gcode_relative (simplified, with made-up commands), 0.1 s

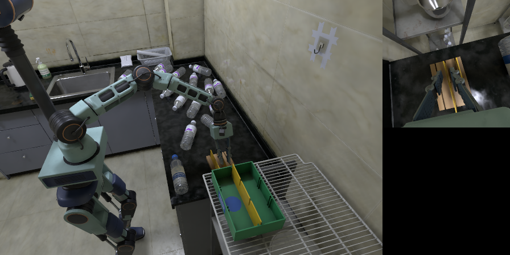R 663 -31 96, 4 -41 -91, -100 -9 0, 24. Base. Camera 425 -744 941, 9 76 -65, 98 -17 -6

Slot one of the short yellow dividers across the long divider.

G91 G1 X0.1 Y0.0 Z-6.9
